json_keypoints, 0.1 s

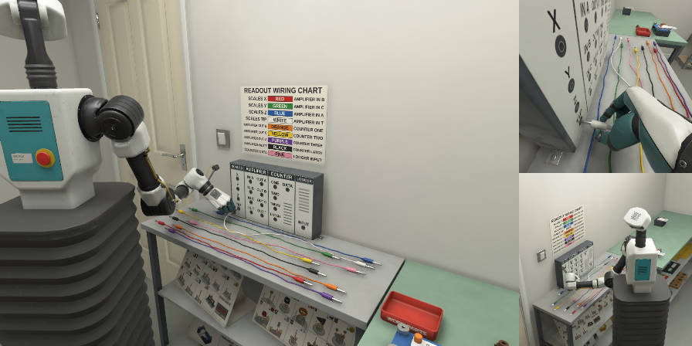R 471 -411 49, 38 -37 -85, -70 -72 0, 8, tips 14 28 125, 16 57 126, 6 45 63, -10 43 56, -22 42 51. Base. Camera -823 -589 595, 96 4 -28, 4 -100 -2
{"arm": {"points": [425.5, -367.2, 150.8, 480.6, -400.9, 48.7, 461.0, -421.0, 48.6], "thumb": [13.8, 27.8, 124.7], "index": [16.1, 57.0, 126.0], "middle": [6.4, 44.7, 63.2], "ring": [-10.1, 43.3, 55.9], "little": [-21.8, 42.1, 50.9]}, "base": [0.0, 0.0, 0.000]}

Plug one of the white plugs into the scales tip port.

{"arm": {"points": [426.6, -364.4, 148.0, 483.3, -396.3, 45.8, 460.2, -419.9, 45.7], "thumb": [14.9, 28.3, 124.7], "index": [15.1, 67.2, 124.4], "middle": [6.4, 43.7, 69.4], "ring": [-10.1, 40.6, 61.1], "little": [-21.2, 40.4, 55.1]}, "base": [0.1, 0.1, 0.000]}
